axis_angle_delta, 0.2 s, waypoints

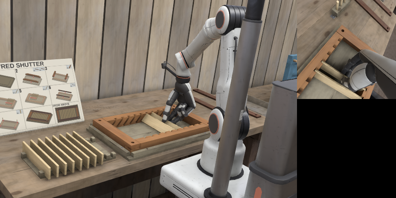R 487 -128 55, 0 58 -81, -2 -81 -58, 8, tips 21 52 177, 34 80 179, 9 81 178, -15 61 80, -31 60 72. Base. Camera -679 1062 725, 70 -63 -33, -64 -76 11

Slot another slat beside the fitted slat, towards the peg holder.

position: 0.0 0.0 0.0; gripper: 1.4; thumb: 0.0 -0.4 0.0; index: 0.0 0.4 0.0; middle: 0.0 0.4 0.0; ring: 0.0 -0.1 0.2; little: 0.1 -0.2 0.1
base: 0.0 0.0 0.0
